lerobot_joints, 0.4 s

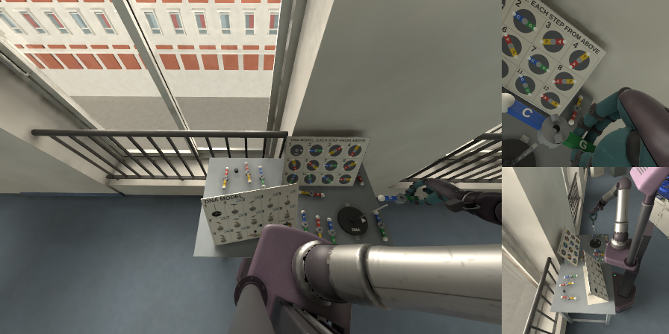R joints 73 29 23 103 36 47 -96, 408 -290 349, -1 5 -100, 95 33 0, 10, tips 15 34 124, 24 59 126, 6 59 125, -10 43 56, -22 42 51. Torso joints 833. Base. Camera 4 176 922, 48 18 -86, 36 -93 0
{"j1.pos": 72.9, "j2.pos": 28.9, "j3.pos": 23.0, "j4.pos": 102.6, "j5.pos": 35.9, "j6.pos": 46.6, "j7.pos": -95.9, "grip.pos": 10, "thumb_x.pos": 15.0, "thumb_y.pos": 34.2, "thumb_z.pos": 124.3, "index_x.pos": 23.6, "index_y.pos": 58.7, "index_z.pos": 125.6, "middle_x.pos": 5.7, "middle_y.pos": 59.0, "middle_z.pos": 125.3, "ring_x.pos": -10.4, "ring_y.pos": 43.0, "ring_z.pos": 55.7, "little_x.pos": -22.0, "little_y.pos": 42.1, "little_z.pos": 50.8, "t1.pos": 832.5, "forward.pos": 0.0, "left.pos": 0.0, "turn_left.pos": 0.0}

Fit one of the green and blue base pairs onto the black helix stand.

{"j1.pos": 73.6, "j2.pos": 33.5, "j3.pos": 23.7, "j4.pos": 104.5, "j5.pos": 37.1, "j6.pos": 41.0, "j7.pos": -101.3, "grip.pos": 0, "thumb_x.pos": 15.8, "thumb_y.pos": 45.5, "thumb_z.pos": 120.9, "index_x.pos": 22.6, "index_y.pos": 52.5, "index_z.pos": 123.3, "middle_x.pos": 5.5, "middle_y.pos": 54.2, "middle_z.pos": 123.3, "ring_x.pos": -10.1, "ring_y.pos": 42.5, "ring_z.pos": 55.8, "little_x.pos": -21.6, "little_y.pos": 42.0, "little_z.pos": 50.8, "t1.pos": 832.5, "forward.pos": 0.0, "left.pos": 0.0, "turn_left.pos": 0.0}
